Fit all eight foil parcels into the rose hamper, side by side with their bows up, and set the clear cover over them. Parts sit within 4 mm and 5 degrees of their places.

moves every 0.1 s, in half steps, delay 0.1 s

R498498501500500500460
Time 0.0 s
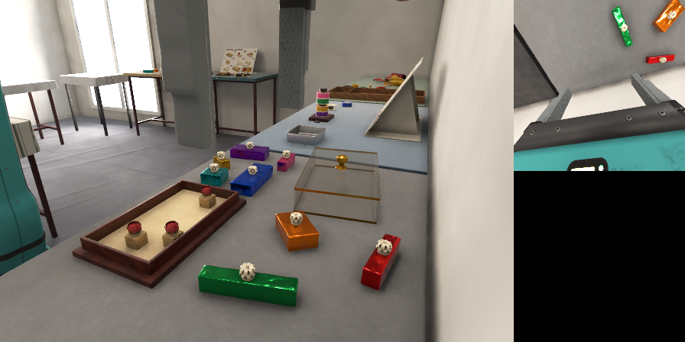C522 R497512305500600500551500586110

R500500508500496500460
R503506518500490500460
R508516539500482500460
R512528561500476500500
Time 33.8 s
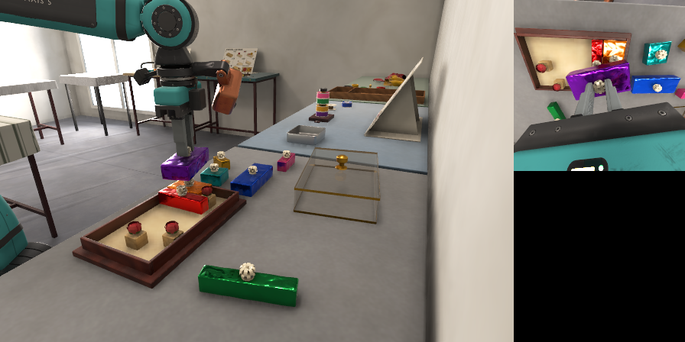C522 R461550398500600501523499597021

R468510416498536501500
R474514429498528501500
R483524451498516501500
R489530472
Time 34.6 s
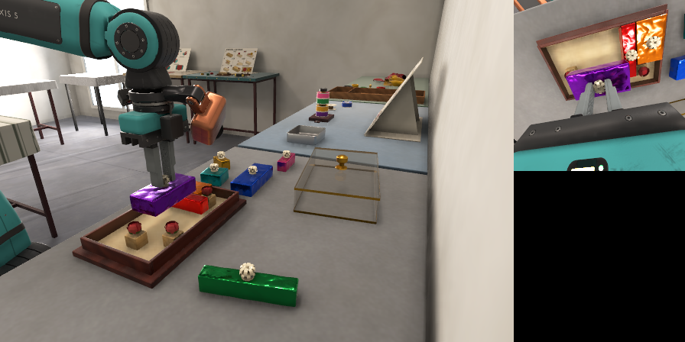C522 R455558381500600500545500589021

hold
hold
hold
R499498502
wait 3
R498520501
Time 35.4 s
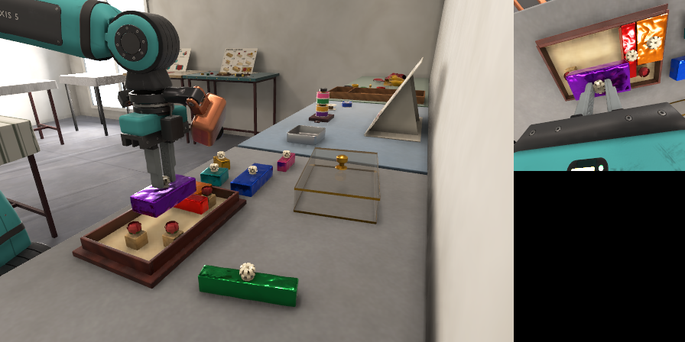C522 R456558381500600500545500589021

R498538501
R498540501
R499524502
R499510504
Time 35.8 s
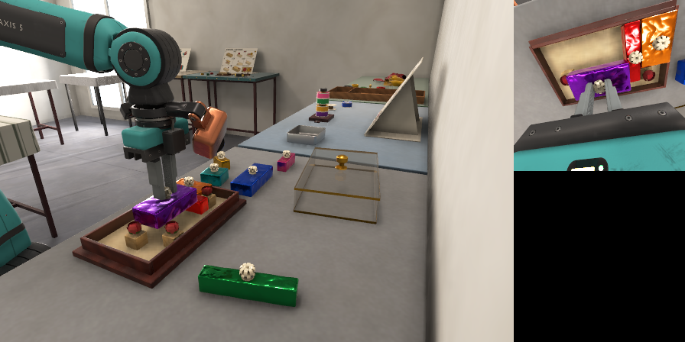C522 R456564381500600500545500589021

R500504506
R501508504
R501516502
R502524499
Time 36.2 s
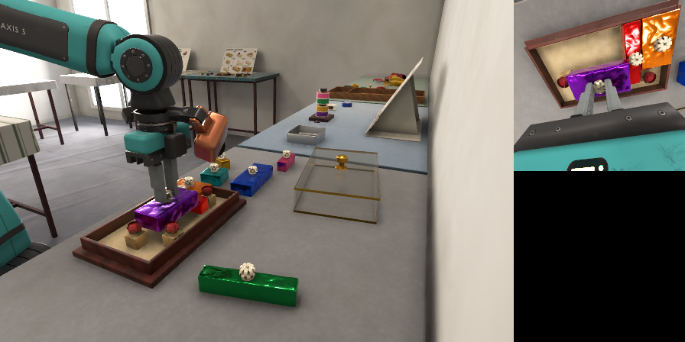C522 R456566382500600500545500589021

R503526497
R501524498
R499518498
R498508501499500498500
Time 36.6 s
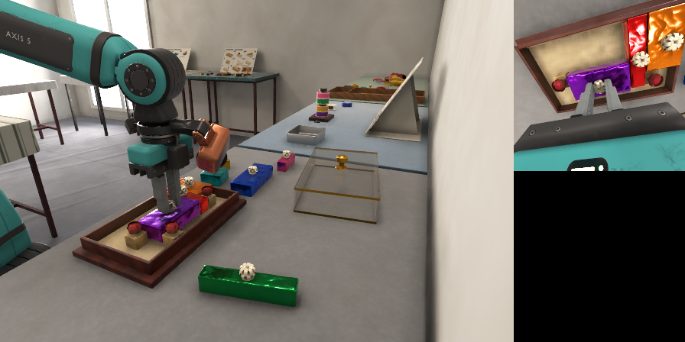C522 R457571381500600500545500589021

R498502501
hold
hold
R498500501500500500517
hold
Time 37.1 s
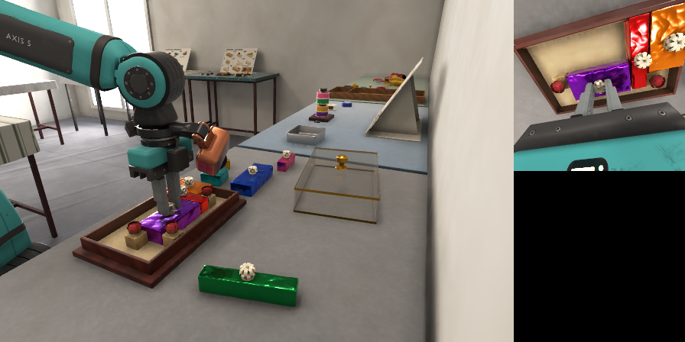C522 R457572381500600500545500589021

hold
hold
R500496500
R500488500
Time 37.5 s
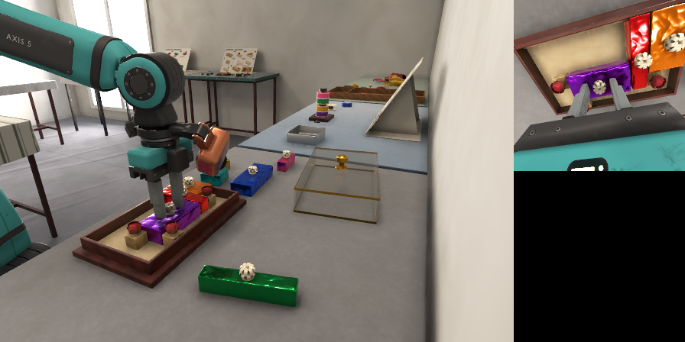C522 R456572381500600500545500589038

R498476501
R499460504
R503448510
R516452524
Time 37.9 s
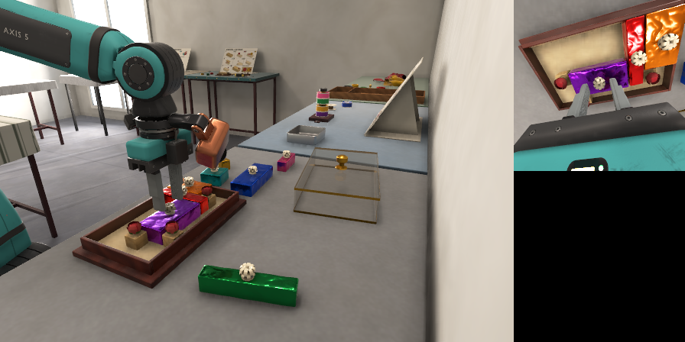C522 R457566382500600500545500589038

R530462543500498500500
R546478568
R560486586
R567492597500498500500
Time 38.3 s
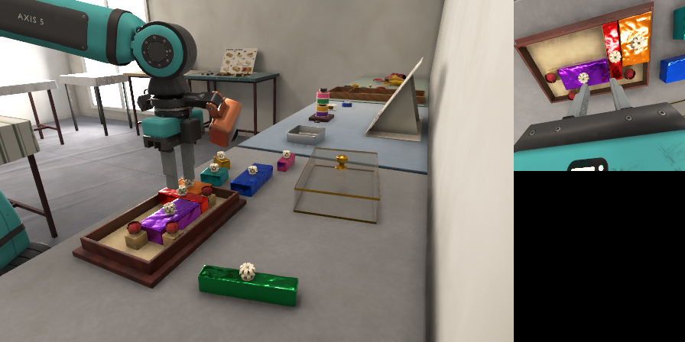C522 R463561390500600499544501590038

R571496602
R569498602502496499500
R569500602
R568502598
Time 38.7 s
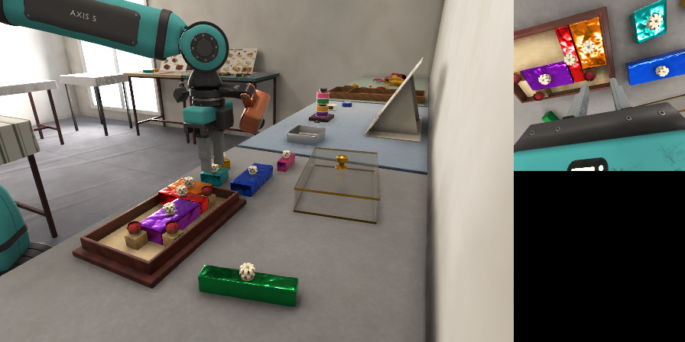C522 R477560411500600499542501591038

R567504597502498499500
R561506588
R554506580502498499500
R545510566502498499500
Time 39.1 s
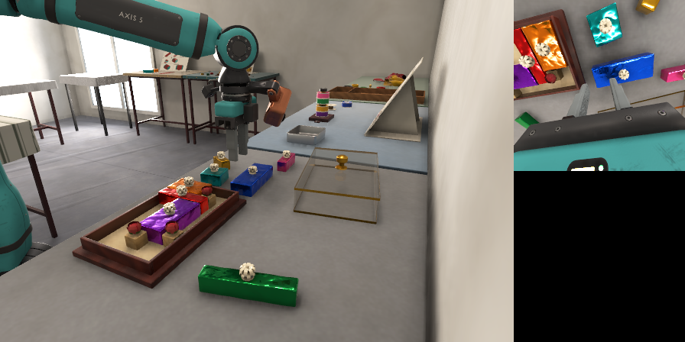C522 R488561426500600499541501591038

R535514554
R523522535
R510528518
R502528506
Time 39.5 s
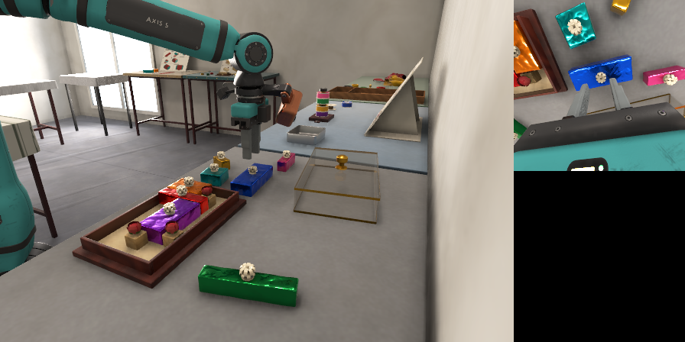C522 R494566435499600500541501591038

R498518501
R498508499
hold
hold
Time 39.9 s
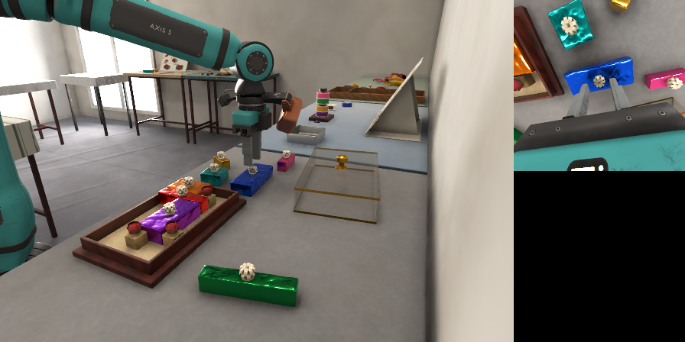C522 R494568435500600500541500591038

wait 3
R498496499
hold
hold
R498512499
R499526498
R499532498
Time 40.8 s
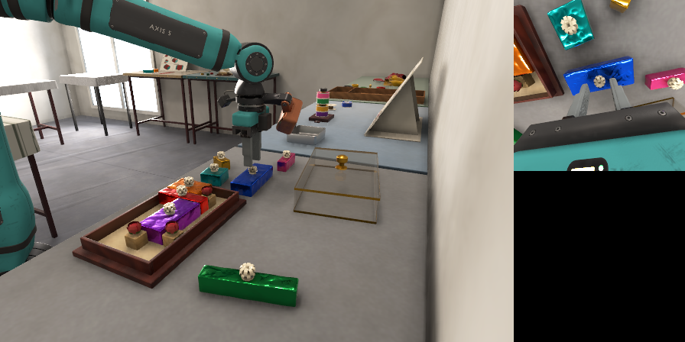C522 R494571435500600500541500591038

R498526501
R498516501
hold
hold
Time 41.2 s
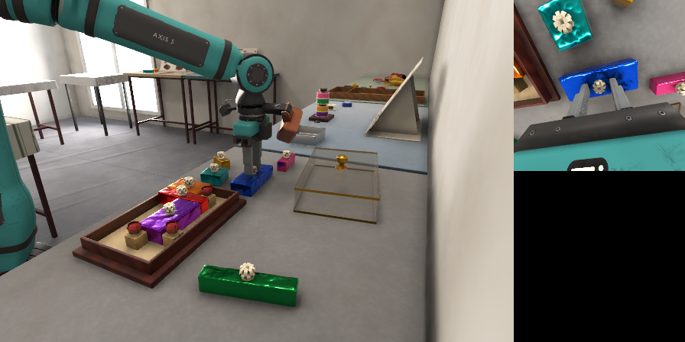C522 R495575435500600500541500591038

hold
R498496499499498498462
hold
hold
hold
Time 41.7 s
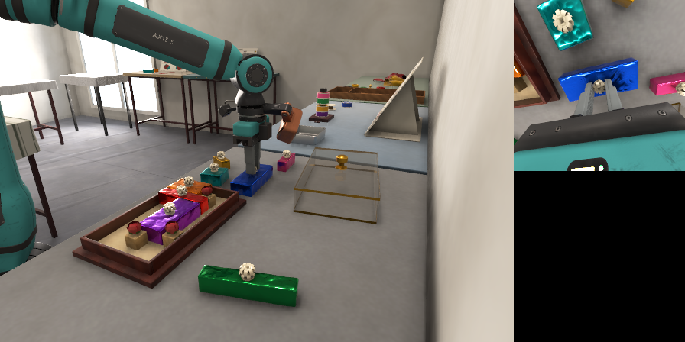C522 R495574435500600500540500592021

R498496501
R498486501
R496472499
R492444494501502502500
R483422486
